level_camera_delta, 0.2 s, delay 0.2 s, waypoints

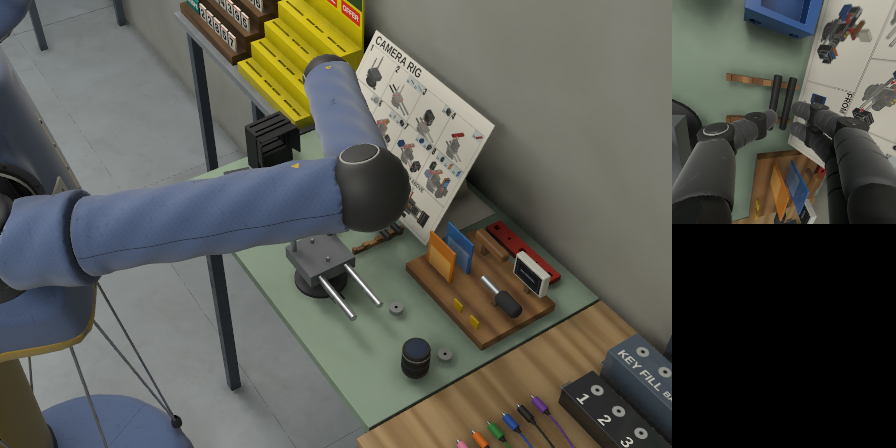R 63 1246 1355, 29 94 18, 72 -34 61, 17, tips 0 -20 176, 15 19 178, -15 19 178. Base. Camera 1342, -1 70 71, 100 1 0

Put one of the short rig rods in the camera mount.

R501521506506514501501t500500500i500500500m500500500 B500500500
